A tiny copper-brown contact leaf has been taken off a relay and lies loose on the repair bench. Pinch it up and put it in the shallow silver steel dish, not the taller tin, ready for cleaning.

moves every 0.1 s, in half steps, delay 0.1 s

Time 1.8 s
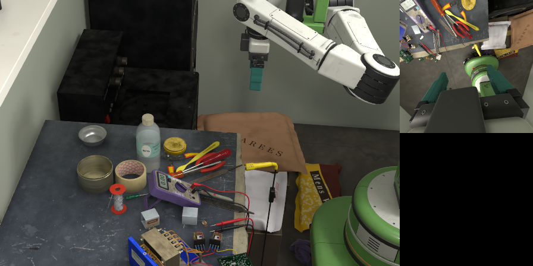C538 R542733601500600500506500600094e603696549

hold
R497506493e507494501
R491516480500502500500e521486501
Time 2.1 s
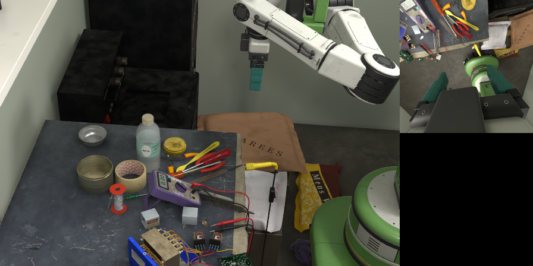C538 R542733601500600500506500600094e603696549

R482530462500506500500e533472504
R473546444500512500500e531482505
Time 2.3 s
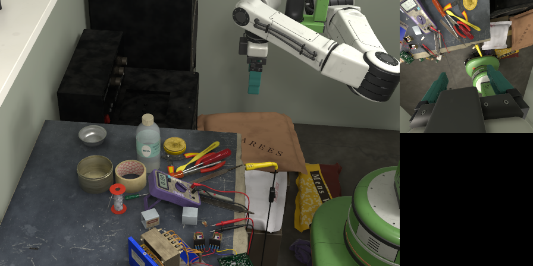C538 R541735598500600500507500600094e604694550

R468558429500518500500e521516503
R463564422500524500491
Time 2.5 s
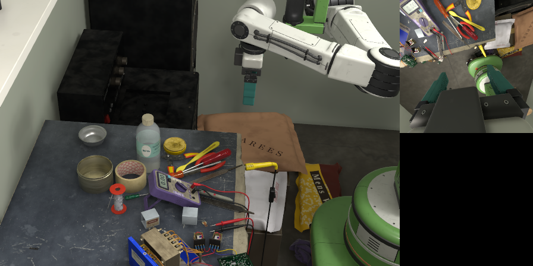C538 R537741592500600500512500599094e608692550

R462568419501526502500
R461568417499524503477
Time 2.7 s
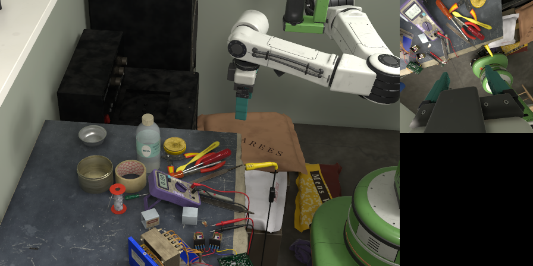C538 R533748583501600500521500598085e609696550

R462568416498524501500e489536501
R461568417498526501463e482528500
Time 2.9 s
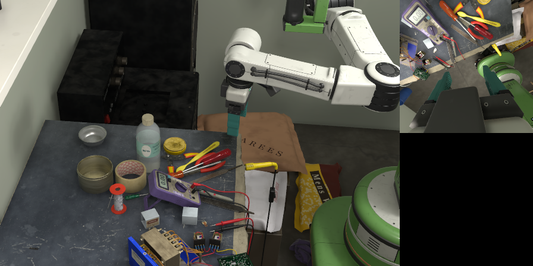C538 R529755575500600500530500596072e609702550

R461570417498526501500
R461570417498524501469
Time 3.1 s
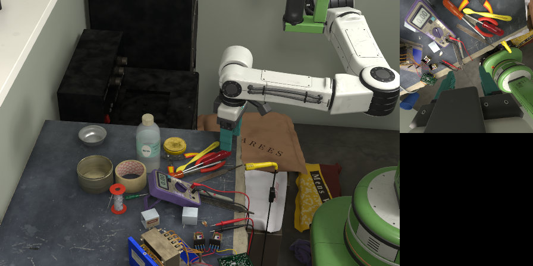C538 R525763566501600500539500592054e607705550

R461572421501524502500
R461576423501524502500
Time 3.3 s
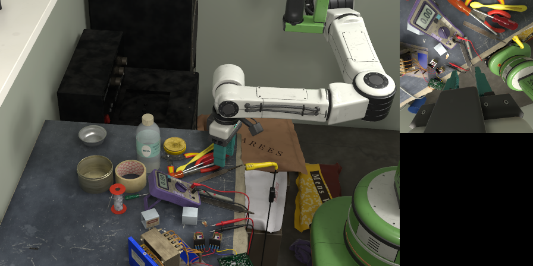C538 R521770557501600500546499589036e604708550

R467578431498522501500e468532502
R471576443498516501500e466530503
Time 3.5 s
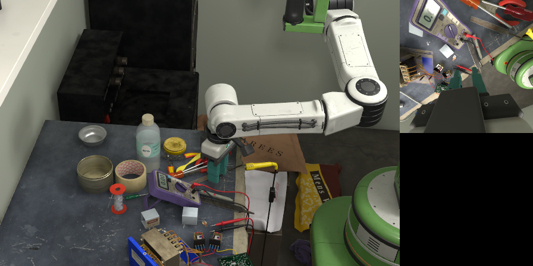C538 R518778549501600501554499584027e601713550

R478570457498510501500e471532505
R485562472e478532506
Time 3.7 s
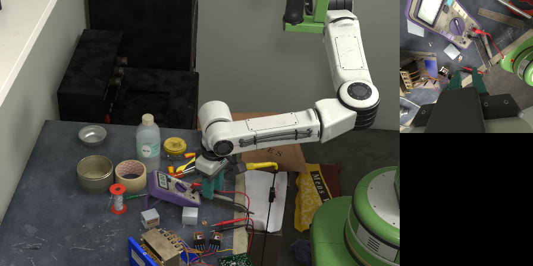C538 R515786543501600501558499581027e597716551

R490548485e487526506
R495534494e494520505
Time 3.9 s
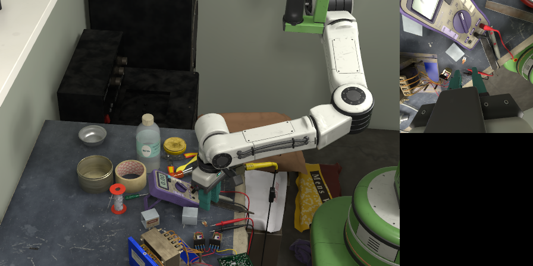C538 R514793541501600500559499581027e595719551

R497520499e497512504
Re501504502
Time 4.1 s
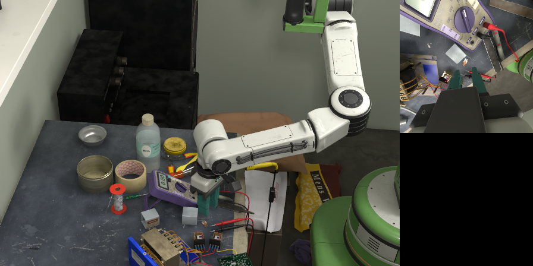C538 R513796540501600500559500581027e594721552

R500502500
R500500500
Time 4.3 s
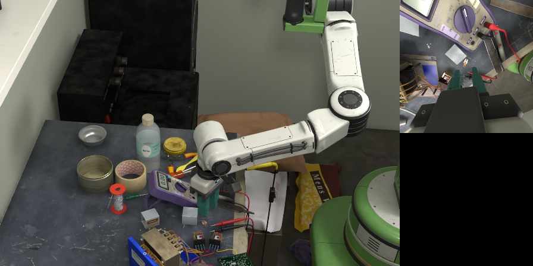C538 R513796540500600500559500581027e593722552

hold
hold
hold
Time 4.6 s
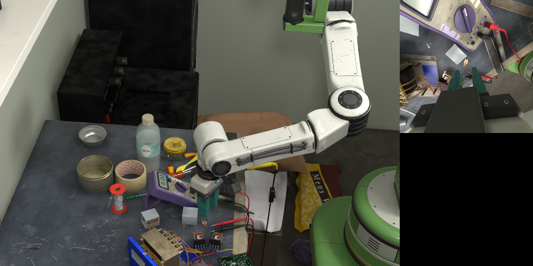C538 R513796540500600500559500581027e593722552

R500514500500498500500
R498532501
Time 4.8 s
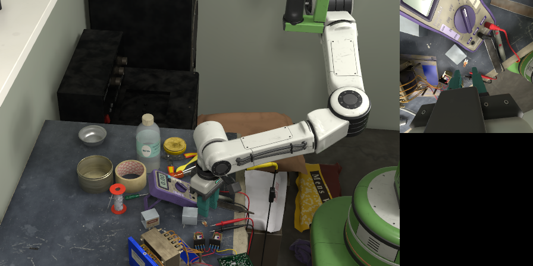C538 R513797540500600500559500581027e593722552

R498546501
R500548500
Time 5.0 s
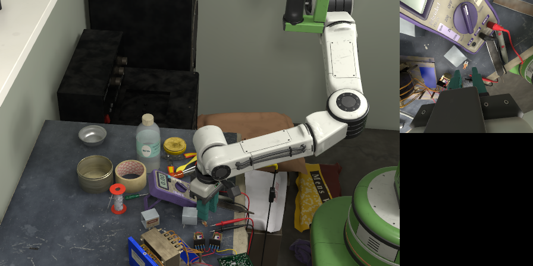C538 R513801540500600500558500581027e593724553

R500540500
R500528500
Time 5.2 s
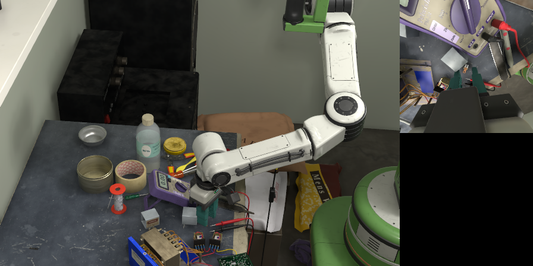C538 R513806540500600500558500581027e592727554

R500520500
R500514500
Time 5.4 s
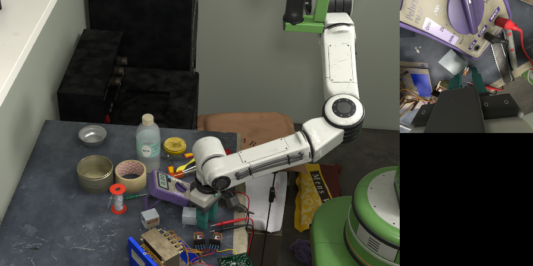C538 R513809540500600500558500581027e592729554

R500508500
hold
R501508502500500500496
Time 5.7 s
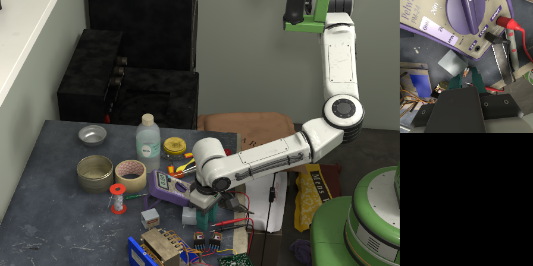C538 R513809540500600500558500581027e592729554

hold
hold
hold
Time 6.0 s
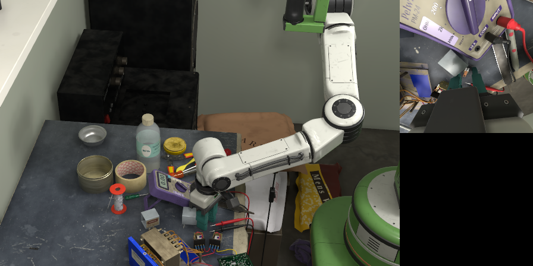C538 R513809540500600500558500581027e592729554

R501508502502500499496
hold
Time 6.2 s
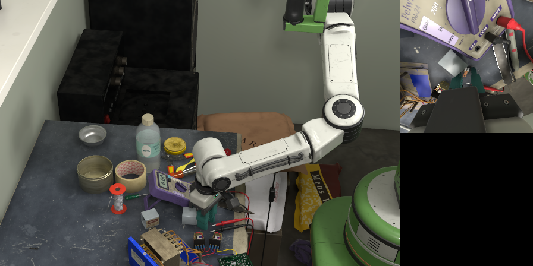C538 R513809540500600500558500581023e592729554

R501508502500500500496
hold
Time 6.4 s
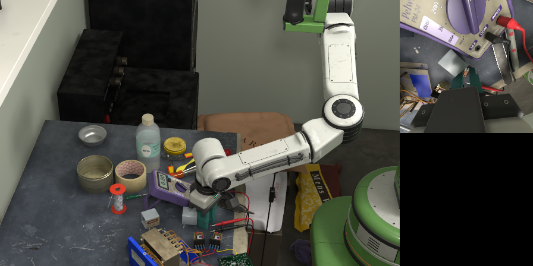C538 R513809540500600500558500581019e591729554

R502508504502500499496
hold
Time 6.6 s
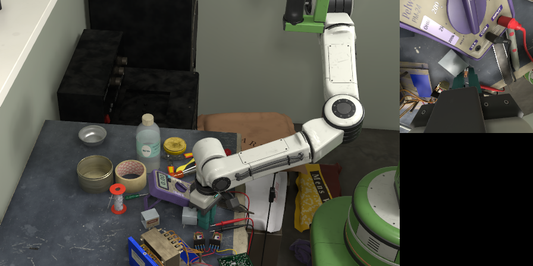C538 R513809540500600499558500581014e592729554

R499508503500500500497
hold
